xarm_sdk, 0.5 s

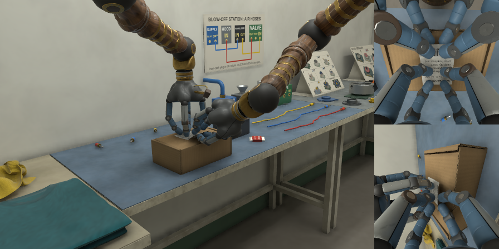R 612 4 115, 86 1 -50, -37 70 -61, 17, tips 0 -19 179, 19 -1 179, 0 18 179, -18 -1 178. L 695 5 103, 0 0 -100, -72 70 0, 28, tips 0 24 179, 25 0 179, 1 -24 179, -24 1 179. Base. Camera -164 712 436, 74 -61 -27, -65 -76 -4
right.set_servo_cartesian([611.5, 4.3, 114.7, -129.5, 37.5, -115.8])
right.set_gripper_position(76)
right.move_thumb(0.0, -18.7, 178.7)
right.move_index(18.6, -0.5, 178.5)
right.move_middle(0.2, 18.3, 179.1)
right.move_ring(-17.8, -0.6, 178.3)
left.set_servo_cartesian([695.0, 4.5, 103.2, 180.0, 0.1, -134.3])
left.set_gripper_position(122)
left.move_thumb(0.0, 24.1, 178.6)
left.move_index(24.7, -0.2, 178.8)
left.move_middle(0.6, -23.6, 178.5)
left.move_ring(-24.1, 0.7, 178.6)
base.move(0.0, 0.0, 0.0)

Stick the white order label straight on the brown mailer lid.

right.set_servo_cartesian([594.8, 3.8, 117.6, -129.5, 37.5, -115.9])
right.set_gripper_position(73)
right.move_thumb(0.0, -18.0, 178.9)
right.move_index(18.4, -0.4, 178.6)
right.move_middle(-0.1, 17.9, 178.9)
right.move_ring(-18.8, 0.3, 179.3)
left.set_servo_cartesian([694.0, 5.1, 92.5, 179.9, -0.2, -134.3])
left.set_gripper_position(167)
left.move_thumb(0.0, 29.2, 180.7)
left.move_index(26.9, -1.2, 180.6)
left.move_middle(-3.1, -28.2, 180.6)
left.move_ring(-26.2, -0.9, 180.2)
